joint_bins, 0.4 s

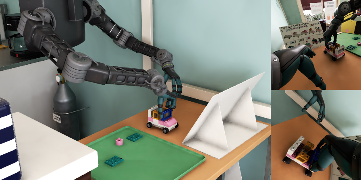R joints 62 23 -87 72 81 -43 -28, 572 -8 80, 4 -7 -100, 31 95 -5, 39, tips 16 10 124, 16 82 125, 7 45 62, -10 43 56. L joints 14 49 -32 98 82 -41 -12, 509 201 108, -8 -44 -90, -86 48 -16, 96, tips 15 12 123, 21 -106 124, 4 -106 126, -12 -106 122. Torso joints 472. Base. Camera 1085 -1497 776, -39 86 -34, 92 40 -3

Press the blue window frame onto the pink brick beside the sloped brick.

127 127 128 126 128 129 127 62 128 128 128 128 128 128 128 128 128 128 128 128 128 128 128 128 128 128 128 255 128 128 128 128 128 128 128 128 128 128 128 128 128 128 128 128
